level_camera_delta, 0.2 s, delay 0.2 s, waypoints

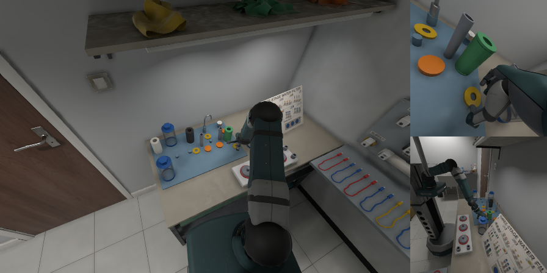R 218 863 675, 0 100 0, 14 0 99, 36, tips 15 12 112, 15 82 113, 6 44 74. Base. Head -10 49. Camera 893, 0 75 66, 100 0 0

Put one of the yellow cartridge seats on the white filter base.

R500508501500500500499t500500500i500500500m500500500 B500500500
